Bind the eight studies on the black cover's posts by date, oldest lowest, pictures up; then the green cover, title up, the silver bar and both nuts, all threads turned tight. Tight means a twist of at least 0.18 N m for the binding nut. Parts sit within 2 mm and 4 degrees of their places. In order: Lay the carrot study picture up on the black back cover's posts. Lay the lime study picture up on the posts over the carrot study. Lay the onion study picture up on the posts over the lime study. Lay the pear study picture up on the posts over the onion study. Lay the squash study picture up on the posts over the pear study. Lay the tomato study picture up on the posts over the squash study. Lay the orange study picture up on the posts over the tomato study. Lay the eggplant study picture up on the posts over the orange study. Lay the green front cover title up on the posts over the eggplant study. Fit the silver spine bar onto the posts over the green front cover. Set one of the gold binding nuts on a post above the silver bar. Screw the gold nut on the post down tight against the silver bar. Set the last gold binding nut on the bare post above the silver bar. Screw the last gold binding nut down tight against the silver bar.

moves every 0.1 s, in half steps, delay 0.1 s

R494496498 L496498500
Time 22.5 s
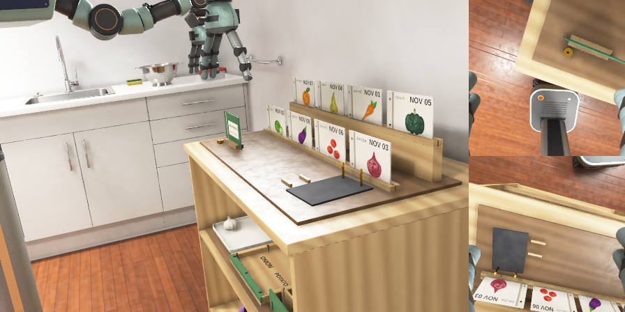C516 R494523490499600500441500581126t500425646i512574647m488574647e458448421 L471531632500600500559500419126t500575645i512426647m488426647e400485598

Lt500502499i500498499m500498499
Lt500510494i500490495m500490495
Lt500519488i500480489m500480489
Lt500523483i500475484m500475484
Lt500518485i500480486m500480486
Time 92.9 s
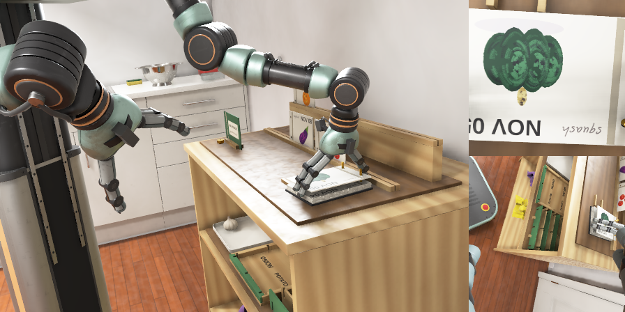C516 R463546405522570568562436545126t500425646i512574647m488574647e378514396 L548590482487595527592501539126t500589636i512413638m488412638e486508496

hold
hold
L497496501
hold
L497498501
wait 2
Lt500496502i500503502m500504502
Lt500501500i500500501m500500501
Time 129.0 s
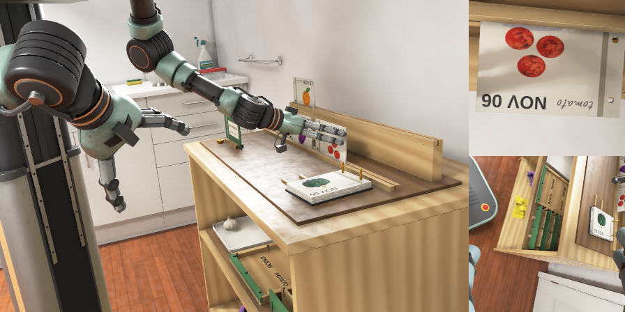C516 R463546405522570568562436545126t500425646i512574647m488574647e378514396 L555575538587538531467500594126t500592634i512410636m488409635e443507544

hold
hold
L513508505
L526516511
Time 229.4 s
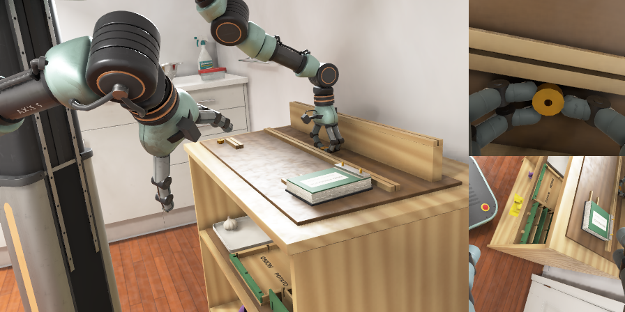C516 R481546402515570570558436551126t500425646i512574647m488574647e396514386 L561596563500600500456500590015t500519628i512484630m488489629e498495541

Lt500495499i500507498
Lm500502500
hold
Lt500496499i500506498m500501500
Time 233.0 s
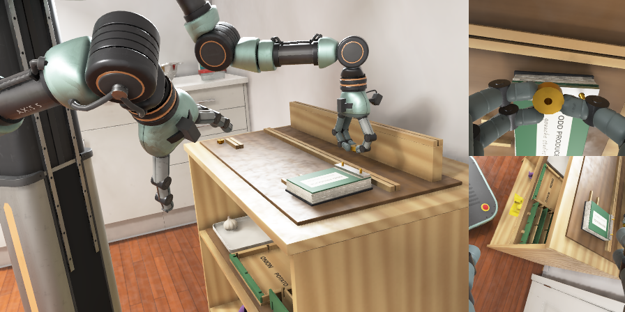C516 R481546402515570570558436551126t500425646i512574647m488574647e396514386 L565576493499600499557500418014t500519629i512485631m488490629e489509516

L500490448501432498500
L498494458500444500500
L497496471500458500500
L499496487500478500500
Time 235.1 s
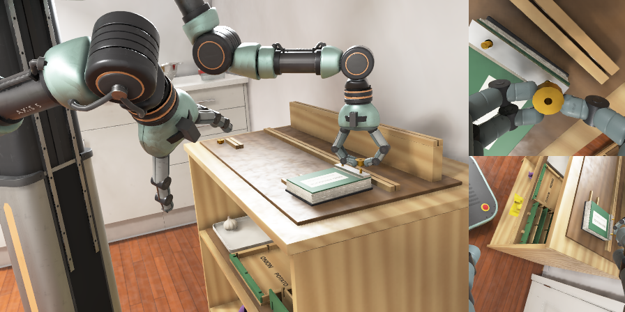C516 R481546402515570570558436551126t500425646i512574647m488574647e396514386 L564583484500600500584500445014t500519629i512485631m488490629e489511507

L497508501
L500508500
L498506499
L498506499
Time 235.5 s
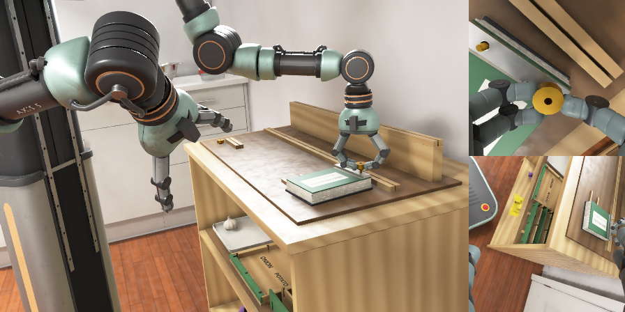C516 R481546402515570570558436551126t500425646i512574647m488574647e396514386 L564585484500600500584500445014t500519629i512485631m488490629e489510506

L497504501
L497502501
hold
hold
hold
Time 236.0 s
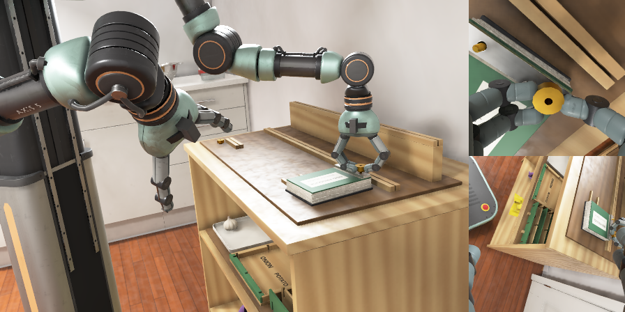C516 R480546402515570570558436551126t500425646i512574647m488574647e396514386 L564586484500600500584500445014t500519629i512485631m488491629e490510506

hold
L499500502
hold
Li500508496m500500501
hold
Lt500496498i500507496m500499501
L497500501t500497499i500505498
Lt500499500i500502500
Lt500501500i500499500
Lt500502500i500498500m500498500
Lt500503500i500497500m500497500
Lt500504500i500496500m500495500
Lt500506500i500494500m500489500
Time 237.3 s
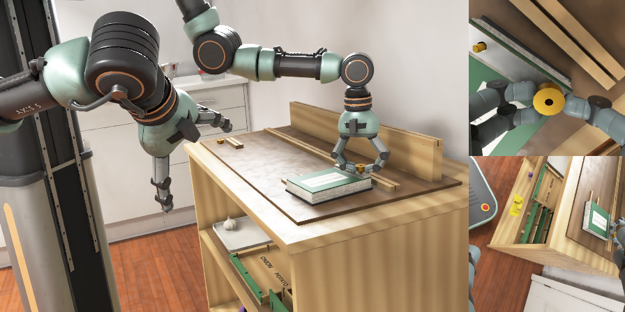C516 R481546402515570570558436551126t500425646i512574647m488574647e396514386 L564586484500600500584500445021t500523630i512482631m488487630e490510506

Lt500503500
Lt500501500
Lt500498500m500497501
hold
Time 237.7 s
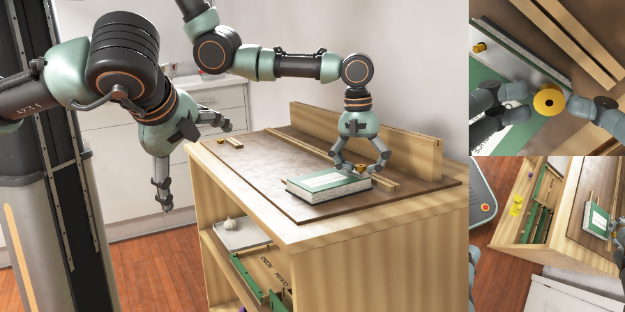C516 R481546402515570570558436551126t500425646i512574647m488574647e396514386 L564586484500600500584500445030t500525630i512477631m488478630e489510506

Lt500499500
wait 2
L501498503
L503496503t500496500i500505500m500504500
Lt500495500m500505500
Li500505500m500505500
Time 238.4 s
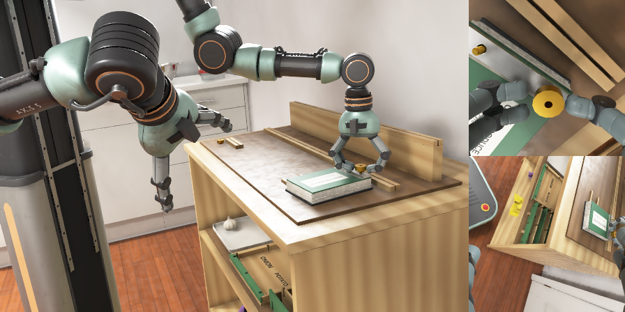C516 R481546402515570570558436551126t500425646i512574647m488574647e396514386 L565586484500600500584500445025t500522630i512480631m488480631e490510506

Lt500497500i500505500m500505500
Lt500502500i500505500m500505500
Li500505500m500505500
Li500500499m500505500
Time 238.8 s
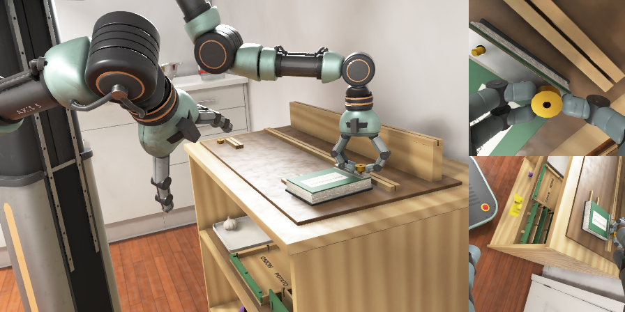C516 R481546402515570570558436551126t500425646i512574647m488574647e396514386 L565586484500600500584500445020t500521630i512484631m488485631e490510506

Lm500505500
Lt500498499i500501499m500501499
Lt500494497i500505498m500503497
Lt500491496i500508497m500505496
Lt500493497i500506498m500505497
Lt500493497i500507497m500506497
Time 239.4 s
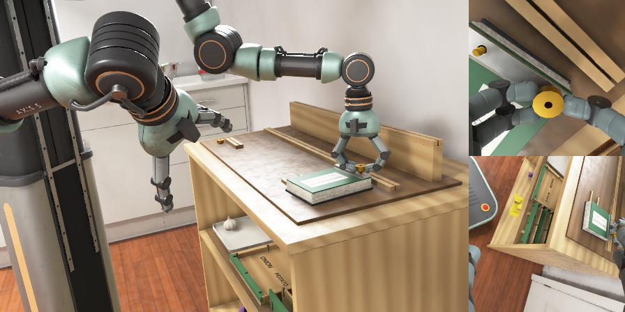C516 R481546402515570570558436551126t500425646i512574647m488574647e396514386 L565586484500600500584500445015t500519629i512485630m488488630e490510506

Lt500492497i500508497m500507497
hold
Lt500491496i500509496m500507497
hold
L499498502500502500500
L499498502500516500500
L501498503499536502500
L501498503500568500500
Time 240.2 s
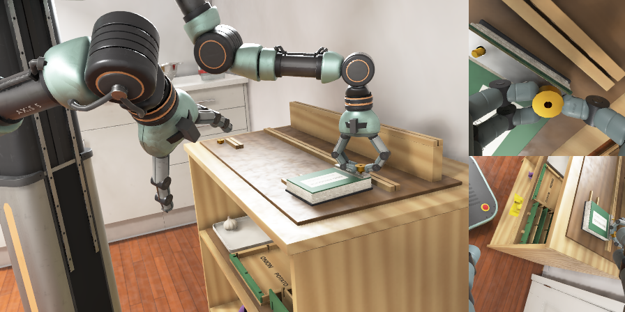C516 R480546402515570570558436551126t500425646i512574647m488574647e396514386 L565586484500600500579500439015t500519629i512485630m488488630e490510506

L502498501500596500500i500510496m500507497
L502498501500612500500t500490495i500511495m500508496
L502498501500616500500t500488494i500512494m500509495
L503498499500616500500m500510495
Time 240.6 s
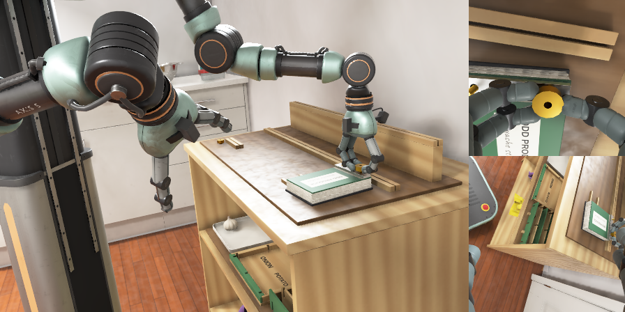C516 R480546402515570570558436551126t500425646i512574647m488574647e396514386 L565586485499600500522501402015t500519629i512485630m488489630e491510506

L501498498500614500500
L501498498498612499500
L502498496498616499500
L502498496500614500500
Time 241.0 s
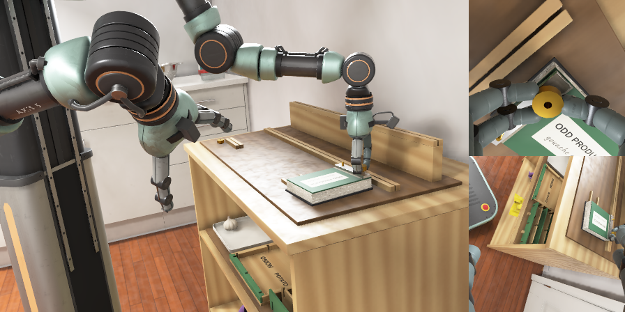C516 R481546402515570570558436551126t500425646i512574647m488574647e396514386 L565586485500600500435500424015t500519629i512485630m488489630e490510506

L500498496500616500500
L500498496500614500500
L498498495500612500500
L497498497500616500500t500489494m500508496
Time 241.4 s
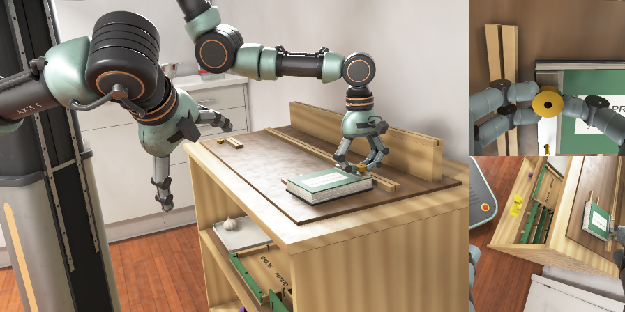C516 R481546402515570570558436551126t500425646i512574647m488574647e396514386 L566586485500600501401501486015t500519629i512485630m488489630e491510506

L497498497499616502500t500488494m500509496
L494498498499616502500
L494498498500614500500
L494500498500614500500t500488493
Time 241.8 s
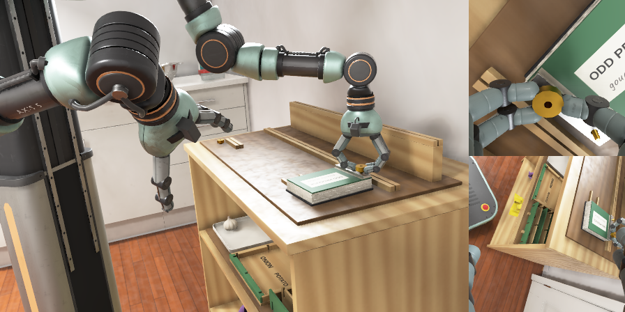C516 R481546402515570570558436551126t500425646i512574647m488574647e396514386 L566586484500600500430500572015t500519629i512485630m488489631e491510506

L494500500500616500500
L494498500500614500500
L493498501500612500500
L493500501500614500500
